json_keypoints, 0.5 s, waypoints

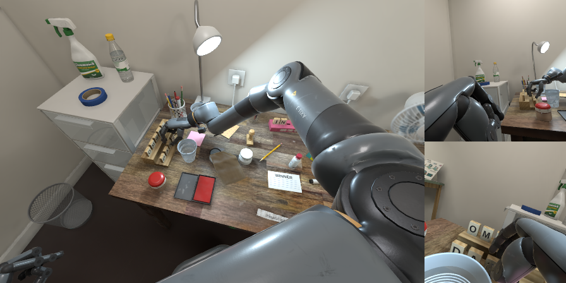R 614 -25 55, -12 49 -86, 52 77 37, 19, tips 17 29 123, 25 64 125, 6 65 125, -13 40 67. L 296 317 135, 42 -64 -64, -84 -1 -54, 0, tips 24 -44 81, 23 -47 124, 6 -44 75, -13 -40 67. Base. Head -22 52. Camera 120 -28 638, 57 -23 -79, -38 -93 0
{"right": {"points": [628.0, -84.6, 158.0, 604.0, -40.2, 47.4, 624.3, -10.2, 61.9], "thumb": [17.0, 29.3, 123.4], "index": [25.1, 64.3, 124.5], "middle": [5.6, 65.3, 125.0], "ring": [-13.1, 40.4, 66.5]}, "left": {"points": [244.8, 393.4, 212.1, 287.3, 317.0, 129.3, 304.1, 317.1, 140.2], "thumb": [23.6, -43.6, 80.7], "index": [23.5, -47.3, 123.9], "middle": [5.6, -43.8, 75.3], "ring": [-13.1, -40.4, 66.6]}, "base": [0.0, 0.0, 0.000], "head": [-0.385, 0.906]}

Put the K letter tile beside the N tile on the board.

{"right": {"points": [626.9, -85.5, 149.3, 604.8, -39.2, 39.2, 623.7, -11.0, 53.4], "thumb": [17.2, 29.8, 123.4], "index": [25.1, 62.4, 124.5], "middle": [5.6, 62.1, 123.9], "ring": [-13.3, 40.3, 65.8]}, "left": {"points": [244.5, 393.3, 212.2, 287.0, 316.9, 129.4, 303.8, 317.0, 140.3], "thumb": [23.8, -43.8, 80.0], "index": [23.2, -47.3, 123.7], "middle": [5.6, -44.2, 75.5], "ring": [-13.1, -40.4, 66.5]}}
